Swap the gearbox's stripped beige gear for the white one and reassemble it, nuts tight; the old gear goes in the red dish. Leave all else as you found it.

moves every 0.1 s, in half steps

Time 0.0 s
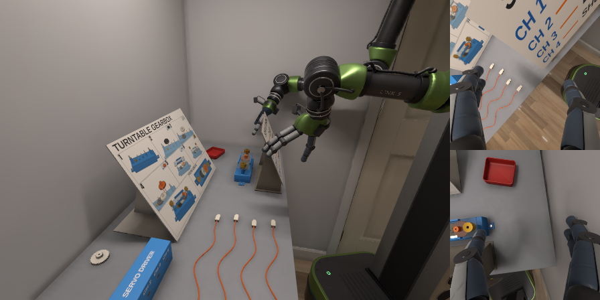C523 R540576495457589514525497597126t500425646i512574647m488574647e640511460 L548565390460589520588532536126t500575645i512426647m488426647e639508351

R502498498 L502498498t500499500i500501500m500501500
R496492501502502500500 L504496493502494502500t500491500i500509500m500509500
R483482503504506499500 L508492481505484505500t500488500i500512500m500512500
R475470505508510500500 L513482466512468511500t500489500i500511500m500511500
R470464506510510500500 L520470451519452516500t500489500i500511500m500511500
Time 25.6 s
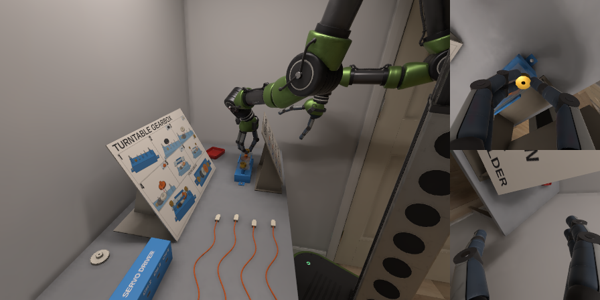C523 R578567480437571531437429532126t500425646i512574647m488574647e679502430 L526592463500600499579501561014t500515645i512485646m488484646e557509384

L498498498502362500500
L498496498504368501500
L499498496502378502500
L501498496502394502500
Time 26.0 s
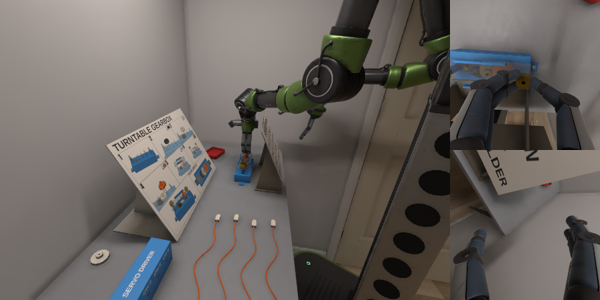C523 R578567480437571531437429532126t500425646i512574647m488574647e679502430 L526592463501600499522501598014t500516645i512485646m488484646e564511374

L500498498502428502500
hold
hold
hold
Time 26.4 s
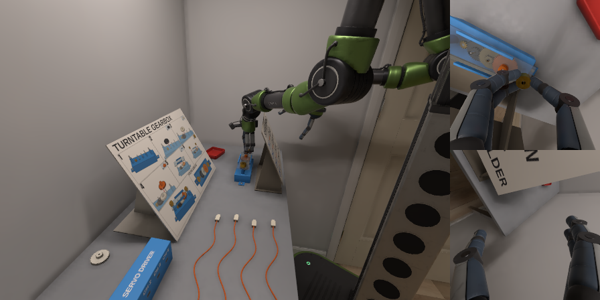C523 R578567480437571531436429532126t500425646i512574647m488574647e679502430 L526592463501600500482501598014t500516645i512485646m488484646e566511372

hold
L502496498500502500500t500491497i500505499m500506498
L502498498500512500500t500498499i500502499m500502499
L503498496500542500500t500501500i500499500m500499500
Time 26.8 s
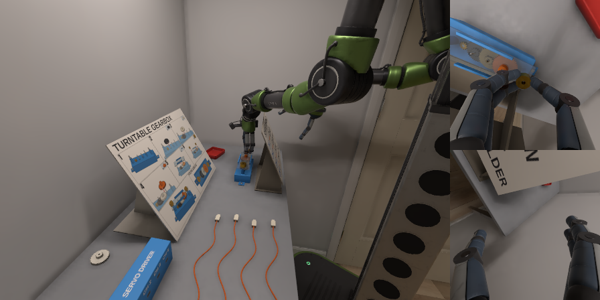C523 R578567480437571531436429532126t500425646i512574647m488574647e679502430 L526592463500600499486501599015t500516645i512484646m488484647e566511372

L503498496500576500500t500502500i500498500m500498500
L505498497502606500500t500503500i500497500m500496500
L504498499502622500500t500504500i500495500m500495500
L504498499502630498500t500504500m500495500
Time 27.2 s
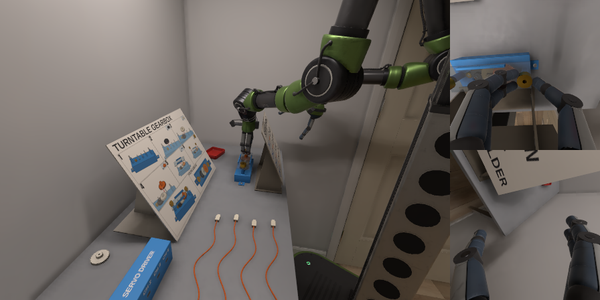C523 R578567480437571531437429532126t500425646i512574647m488574647e679502430 L526592463499600499544501590023t500521645i512481646m488480647e563511376

L500498500502634498500t500504500i500496500
L500498500500636498500t500502500
L500498498500636500500
L501496496498636500500
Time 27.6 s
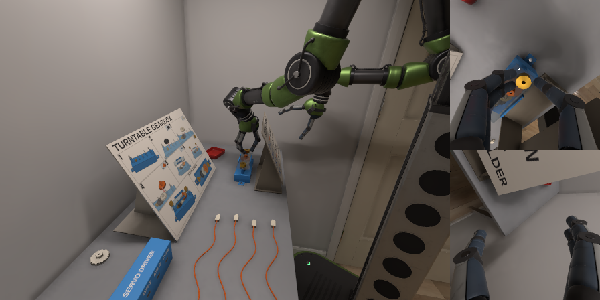C523 R578567480437571531436429532126t500425646i512574647m488574647e679502430 L526592463499600501595500531029t500524645i512478646m488478647e555508387

L501498496498636500500
L501498496498636500500
L501498496498636500500
L501496496498608500500
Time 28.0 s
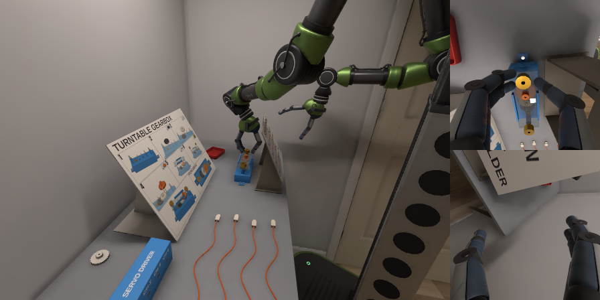C523 R578567480437571531437429532126t500425646i512574647m488574647e679502430 L527592462500600501589500454029t500524645i512478646m488478647e550503399

L501496496498564502500
L501498496498526502500
hold
hold
